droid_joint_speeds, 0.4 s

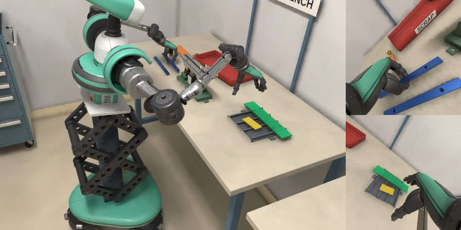R joints 86 87 -58 110 82 -75 23, 494 -401 1070, 1 0 -100, 100 0 1, 96, tips 15 -12 123, 21 106 124, 4 106 125, -13 107 122, -28 104 102. L joints 97 88 -101 126 54 -53 51, 465 314 882, 0 0 -100, -100 1 0, 13, tips 15 -32 124, 23 -60 126, 6 -60 125, -10 -42 56, -22 -42 51. Torso joints 228. Base. Camera -258 -1314 1750, 34 74 -58, 92 -40 2

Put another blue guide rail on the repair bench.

[0.00, -0.01, 0.00, 0.00, 0.00, 0.00, 0.00, 0.00, 0.000, 0.000, 0.000, 0.000, 0.000, 0.000, 0.000, 0.000, 0.000, 0.000, 0.000, 0.000, 0.000, 0.000, 0.000, -0.08, -0.03, -0.04, -0.04, -0.11, 0.09, 0.06, 1.00, 0.000, 0.000, 0.000, 0.000, 0.000, 0.000, 0.000, 0.000, 0.000, 0.000, 0.000, 0.000, 0.000, 0.000, 0.000, 0.000, 0.000, 0.000, 0.000]
